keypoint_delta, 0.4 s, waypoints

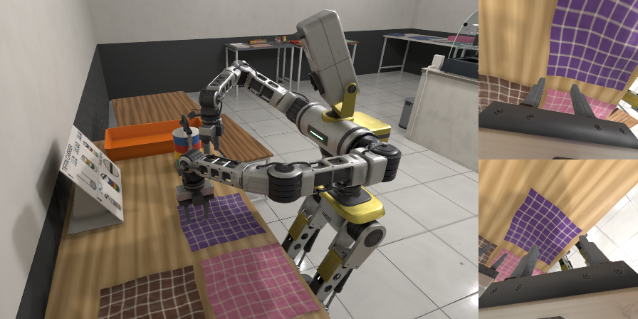R -104 523 1023, 0 100 0, 30 0 95, 79. L -141 639 785, 0 100 0, 93 0 36, 50. Base. Camera 760, 0 48 88, 100 0 0

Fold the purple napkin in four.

R473538491480499519517501480 L500518500496499499504499502 B500500500
